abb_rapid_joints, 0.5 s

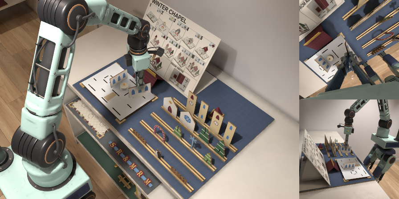R joints -20 29 -6 105 3 47 33, 490 125 977, -1 -1 -100, -35 -94 2, 3. Torso joints 399. Base. Camera -45 -543 1914, 42 48 -77, 75 -66 0
MoveAbsJ [-20.2,28.8,-5.9,105.0,3.0,47.0,33.5], vmax, fine, tool0;
g_MoveTo 2.7;
Set_torso [399.4];
Set_base [0.0,0.0,0.0];

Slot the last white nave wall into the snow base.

MoveAbsJ [-24.1,36.5,-0.8,98.8,0.1,44.6,26.8], vmax, fine, tool0;
g_MoveTo 0.0;
Set_base [-0.1,0.1,0.0];
